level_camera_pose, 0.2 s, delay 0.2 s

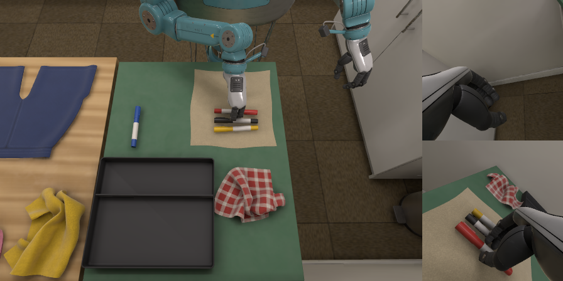R 83 679 379, 0 100 -1, 0 -1 -100, 16, tips 16 28 124, 21 60 125, 4 59 124. L 413 633 463, -3 100 -2, -59 0 81, 25, tips 15 -27 125, 22 -66 125, 5 -67 126. Base. Camera 699, 1 93 38, 100 -1 0
R521670345500600499500499400016t500500500i500500500m500500500 L603658366497600498441500581025t500500500i500500500m500500500 B500500500

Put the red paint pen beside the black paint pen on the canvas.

R520670345500600500500500400027t499499500i500507501m500513501 Li500501500
